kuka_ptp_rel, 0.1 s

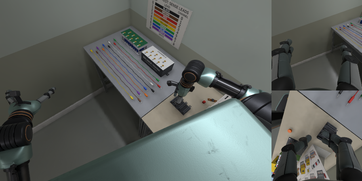R joints -22 59 128 52 -91 71, 316 -367 187, -1 -1 -100, 77 -63 0, 27, tips 0 -23 145, 12 22 146, -12 22 146. L joints -13 17 135 0 -55 92, 530 282 349, 93 4 -37, -5 -97 -25, 126, tips 0 75 145, 12 -74 147, -12 -74 147. Torso joints 935. Base. Camera 114 -26 801, 48 -20 -86, -39 -92 0

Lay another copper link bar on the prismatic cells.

R: PTP_REL {A1 0.07, A2 0.36, A3 -3.28, A4 0.04, A5 -0.84, A6 -2.61}
R: GRIP(27.6)
L: PTP_REL {A1 -0.03, A2 0.17, A3 -0.01, A4 0.03, A5 0.04, A6 0.17}
